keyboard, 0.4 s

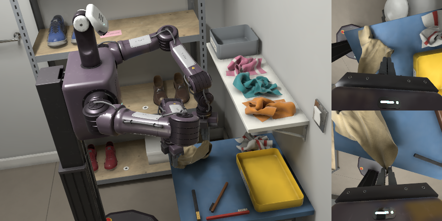R -67 1119 1224, 0 100 0, 48 0 -87, 7. L 77 1081 1337, 0 100 0, 98 0 -18, 1. Base. Camera 1207, -5 57 82, 100 9 0

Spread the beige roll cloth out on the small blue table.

R> d1 r40 s7 q14 L> a25 r35 w28 q5 x1
